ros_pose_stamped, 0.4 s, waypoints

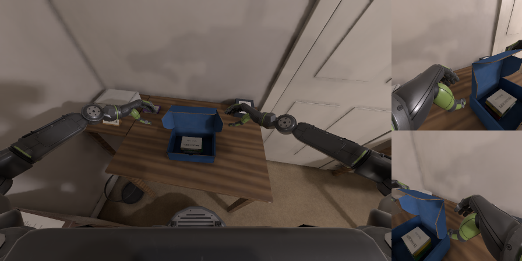R 520 -160 960, 11 74 -67, 92 18 35, 48, tips 15 15 125, 21 78 125, 4 78 125, -12 79 121, -28 81 109. L 532 208 961, 4 -64 -76, -91 30 -30, 48, tips 14 -15 124, 21 -78 125, 4 -78 125, -12 -79 121, -27 -81 109. Base. Head 0 52. Camera 97 0 1410, 61 0 -79, 0 -100 0
right_pose: {position: {x: 0.5204, y: -0.1595, z: 0.9601}, orientation: {x: -0.528, y: -0.744, z: -0.365, w: 0.184}}
right_gripper: {position: 0.0480}
right_thumb: {thumb_x: 0.0152, thumb_y: 0.0152, thumb_z: 0.1246}
right_index: {index_x: 0.0210, index_y: 0.0779, index_z: 0.1254}
right_middle: {middle_x: 0.0040, middle_y: 0.0785, middle_z: 0.1249}
right_ring: {ring_x: -0.0124, ring_y: 0.0792, ring_z: 0.1215}
right_little: {little_x: -0.0276, little_y: 0.0813, little_z: 0.1095}
left_pose: {position: {x: 0.5322, y: 0.2076, z: 0.9614}, orientation: {x: 0.511, y: -0.788, z: 0.300, w: 0.167}}
left_gripper: {position: 0.0478}
left_thumb: {thumb_x: 0.0145, thumb_y: -0.0154, thumb_z: 0.1240}
left_index: {index_x: 0.0208, index_y: -0.0779, index_z: 0.1255}
left_middle: {middle_x: 0.0041, middle_y: -0.0785, middle_z: 0.1250}
left_ring: {ring_x: -0.0123, ring_y: -0.0788, ring_z: 0.1213}
left_little: {little_x: -0.0270, little_y: -0.0812, little_z: 0.1093}
base: {forward: 0.0000, left: 0.0000, turn_left: 0.000}
head: {pan: -0.001, tilt: 0.909}

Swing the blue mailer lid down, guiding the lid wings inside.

right_pose: {position: {x: 0.5210, y: -0.1599, z: 0.9597}, orientation: {x: -0.528, y: -0.745, z: -0.365, w: 0.184}}
right_gripper: {position: 0.0481}
right_thumb: {thumb_x: 0.0154, thumb_y: 0.0149, thumb_z: 0.1246}
right_index: {index_x: 0.0209, index_y: 0.0778, index_z: 0.1259}
right_middle: {middle_x: 0.0041, middle_y: 0.0786, middle_z: 0.1249}
right_ring: {ring_x: -0.0125, ring_y: 0.0793, ring_z: 0.1214}
left_pose: {position: {x: 0.5546, y: 0.1856, z: 0.9615}, orientation: {x: 0.463, y: -0.788, z: 0.347, w: 0.211}}
left_gripper: {position: 0.0480}
left_thumb: {thumb_x: 0.0143, thumb_y: -0.0148, thumb_z: 0.1245}
left_index: {index_x: 0.0207, index_y: -0.0781, index_z: 0.1255}
left_middle: {middle_x: 0.0040, middle_y: -0.0783, middle_z: 0.1249}
left_ring: {ring_x: -0.0123, ring_y: -0.0786, ring_z: 0.1213}
left_little: {little_x: -0.0271, little_y: -0.0810, little_z: 0.1093}
base: {forward: 0.0001, left: 0.0000, turn_left: 0.000}
